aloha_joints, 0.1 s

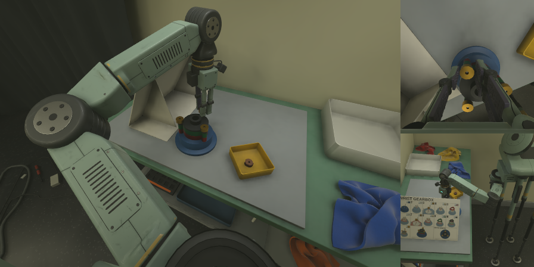R joints -72 107 70 98 70 106 8, 674 161 128, 0 0 -100, -63 -77 0, 31. Torso joints 577. Base. Head 18 45. Camera 233 25 459, 67 22 -71, 31 -95 0
[-1.252, 1.865, 1.227, 1.705, 1.219, 1.850, 0.132, 0.26, 0.577, 0.000, 0.000, 0.000, 0.314, 0.786]

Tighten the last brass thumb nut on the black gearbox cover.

[-1.272, 1.920, 1.271, 1.706, 1.176, 1.798, -0.311, 0.33, 0.577, 0.000, 0.000, 0.000, 0.313, 0.786]
